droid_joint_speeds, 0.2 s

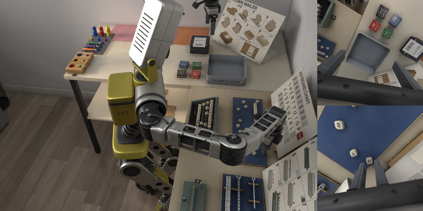R joints 95 36 -105 79 -83 79 -86, 525 -204 35, 0 0 -100, 78 62 0, 20. L joints -13 129 26 88 128 -99 14, 388 392 316, 0 0 -100, 0 100 0, 110. Torso joints 373. Base. Camera 73 -932 1051, 1 73 -69, 99 -7 -7

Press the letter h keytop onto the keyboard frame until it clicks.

[-0.03, 0.00, -0.01, 0.00, -0.02, -0.03, 0.01, 0.82, 0.00, 0.00, 0.00, 0.00, 0.00, 0.00, 0.00, 0.00, 0.000, 0.000, 0.000, 0.00]
